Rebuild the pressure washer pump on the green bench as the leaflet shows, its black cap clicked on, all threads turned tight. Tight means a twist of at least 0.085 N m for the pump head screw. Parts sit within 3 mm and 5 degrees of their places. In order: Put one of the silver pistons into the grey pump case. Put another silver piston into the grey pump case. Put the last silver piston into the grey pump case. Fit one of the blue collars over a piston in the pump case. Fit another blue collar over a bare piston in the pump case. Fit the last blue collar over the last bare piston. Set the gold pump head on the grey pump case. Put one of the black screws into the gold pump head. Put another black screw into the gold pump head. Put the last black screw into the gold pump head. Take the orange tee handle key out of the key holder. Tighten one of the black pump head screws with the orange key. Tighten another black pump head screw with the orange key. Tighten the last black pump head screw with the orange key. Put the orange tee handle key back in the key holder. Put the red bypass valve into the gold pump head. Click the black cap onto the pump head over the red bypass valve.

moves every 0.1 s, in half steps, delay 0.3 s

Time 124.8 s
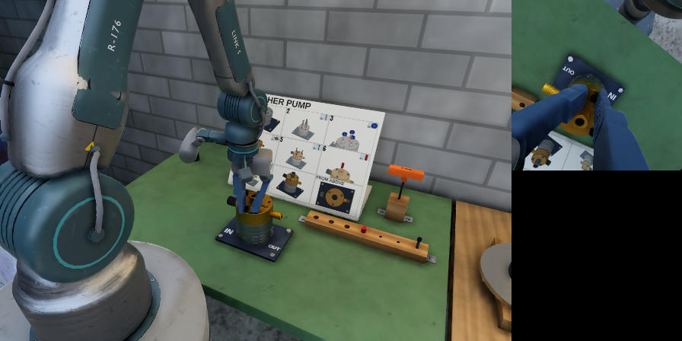C531 R486619408498600500402498522015e465469372

R508430497
R524416495
R556426491
R587452489498500499500
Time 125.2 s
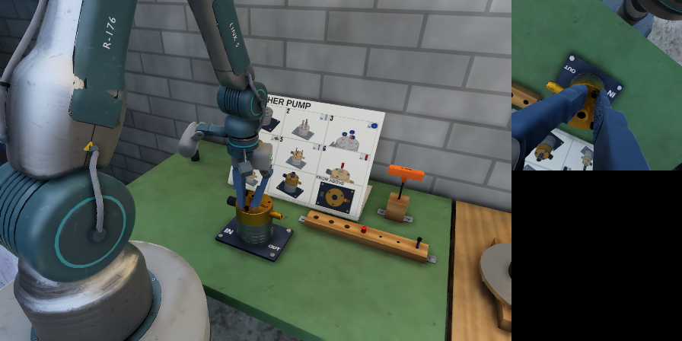C531 R487614408498600500402498522015e463467369

R609480489
R613496489
R612508486
R612514486
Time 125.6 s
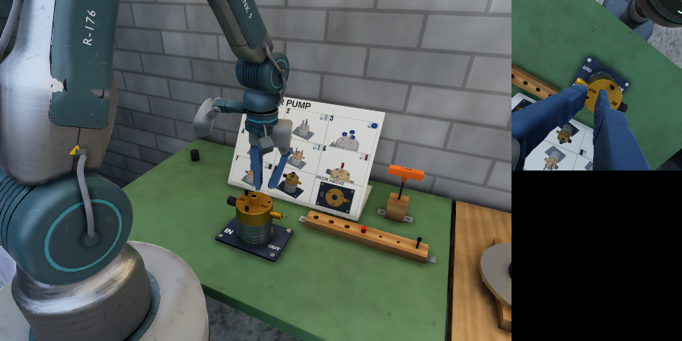C531 R499602407498600500402498522015e461463360

R611522488
R611524488
R609526487500500496500
R608528487
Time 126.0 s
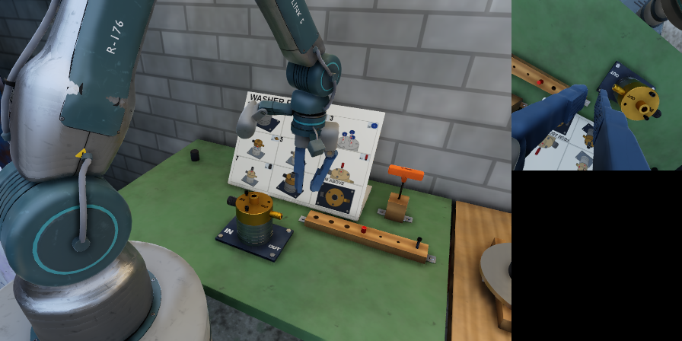C531 R522603405497600500402497522015e473467361

R607530488
R607532488
R606534490
R604536489
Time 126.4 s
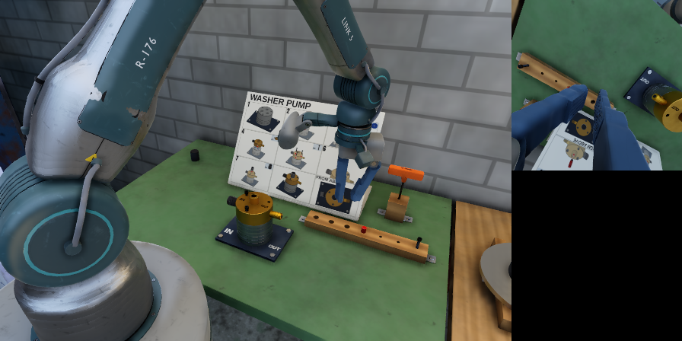C531 R544609402498600500402498522015e487476364

R604538489
R602542489
R593548489
R582552491500502496500
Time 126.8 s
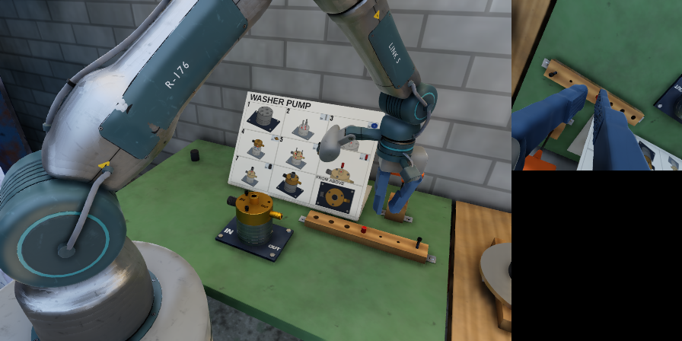C531 R566617400498600500402498522015e502487365

R554546495
R529536497
R509520499
R503510499
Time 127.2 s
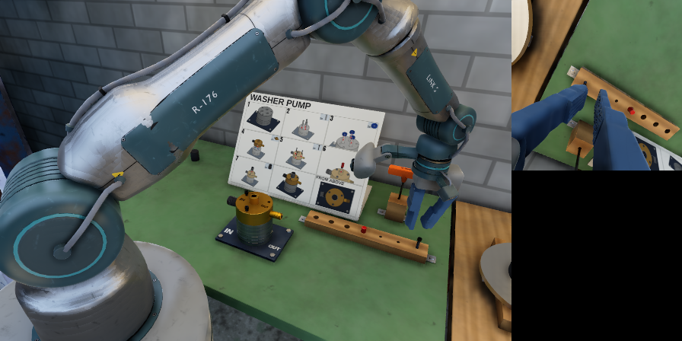C531 R584627398499600500402499522015e515502365

R500500500
hold
hold
hold
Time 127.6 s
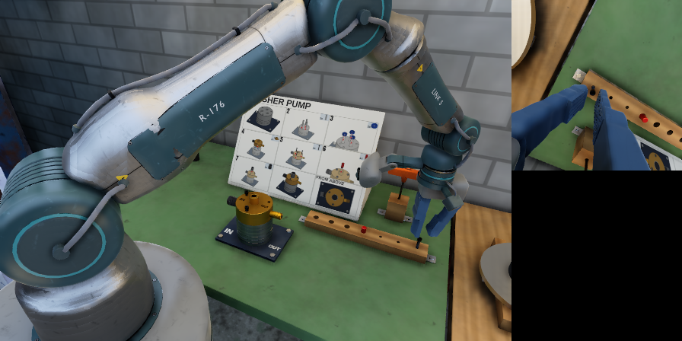C531 R587631398500600500403500522015e518508366

hold
R496496500
hold
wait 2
R498512499
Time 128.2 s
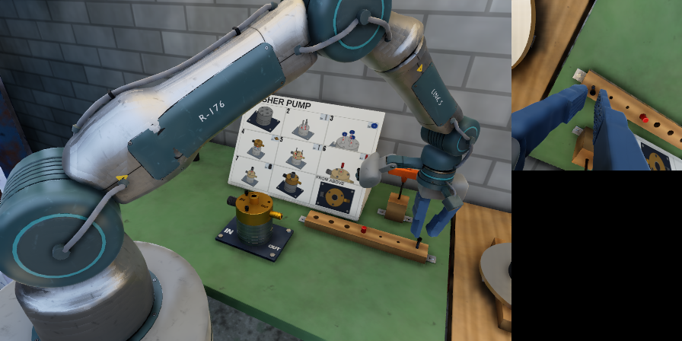C531 R587631398500600500403500522015e518508366

R498528499
R499538497
R499534497
R499520497
R498510499
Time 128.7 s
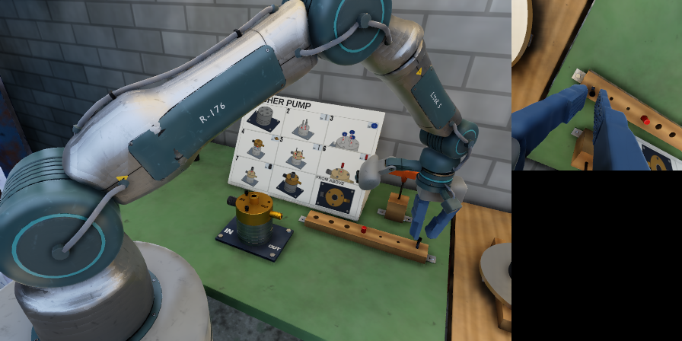C531 R587634398500600500403500522015e519510366

R498500499
hold
R496496498500500500493
hold
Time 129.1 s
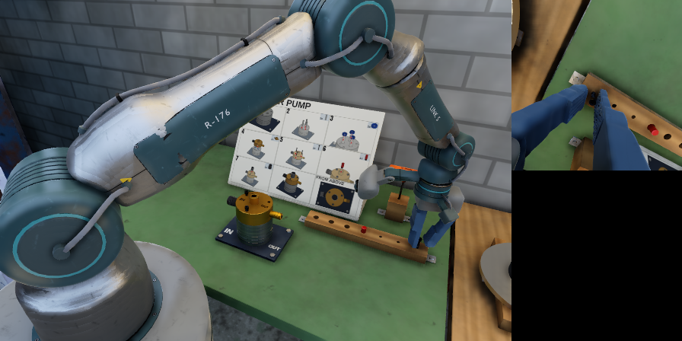C531 R587639398500600500403500522015e520513367

hold
hold
R498492499500500500497
R498476499
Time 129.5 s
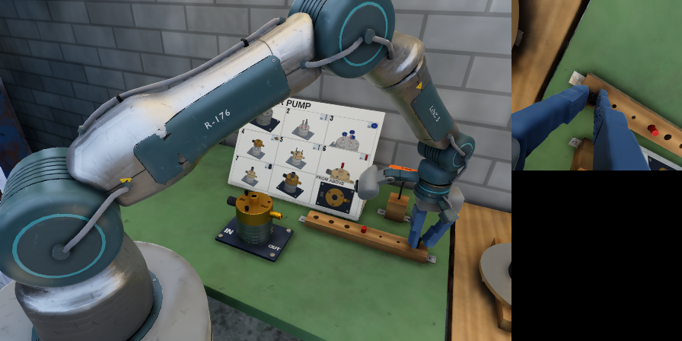C531 R587639398500600500403500522009e520513367

R496456498
R491430501
R484412502
R462408508
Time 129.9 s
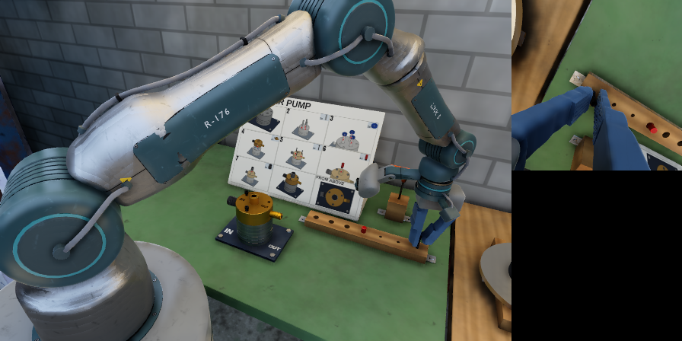C531 R587637398500600500403500522008e520512367

R434418512
R412434518
R400446521
R393462522
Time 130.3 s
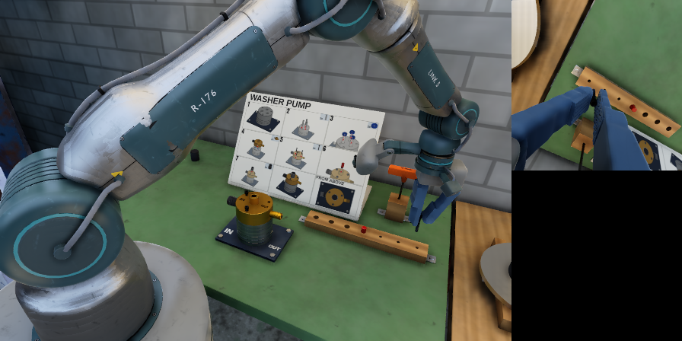C531 R583621399500600500403500522008e514502365

R391470522
R391478522
R389480523
R389484523
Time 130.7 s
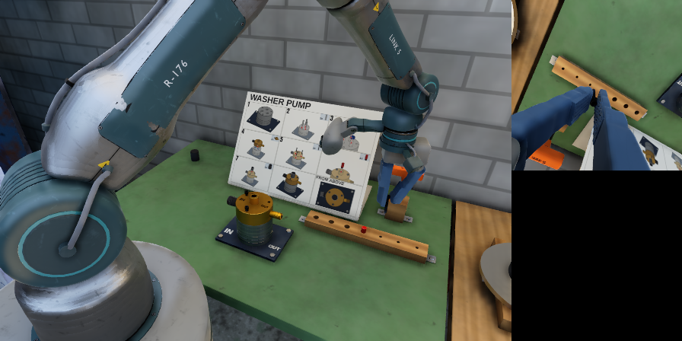C531 R563611403500600500403500522008e501487365

R389486523
R389490523
R387490522
R389492523
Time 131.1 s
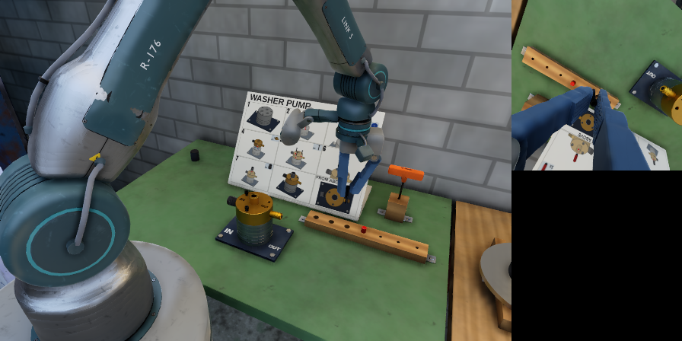C531 R541608408501600500403501522008e488477366

R389494523
R393500522
R400504521
R425508514
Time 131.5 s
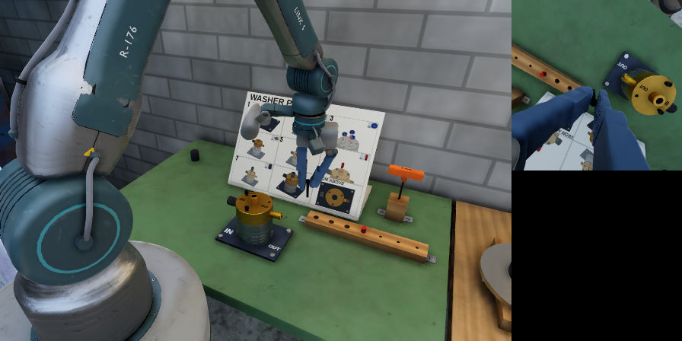C531 R519607413501600499403501522008e476471367

R453512509
R477510503
hold
R497500501502500501500
